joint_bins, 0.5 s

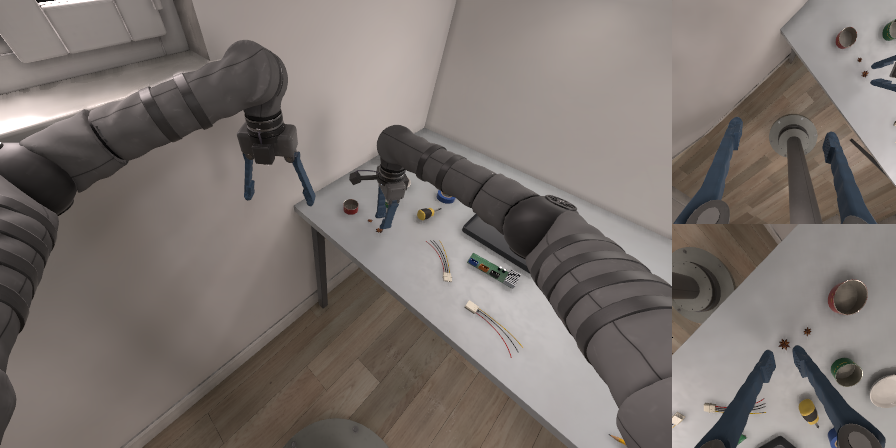R joints 70 15 -75 54 102 -104 147, 663 -131 56, -1 0 -100, 98 22 -1, 28. L joints 85 31 -77 92 130 -126 99, 556 131 243, 0 0 -100, -11 -99 0, 124. Camera 99 1 665, 67 1 -75, 1 -100 0

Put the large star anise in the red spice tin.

127 127 128 125 126 130 126 58 128 128 128 128 128 128 128 255
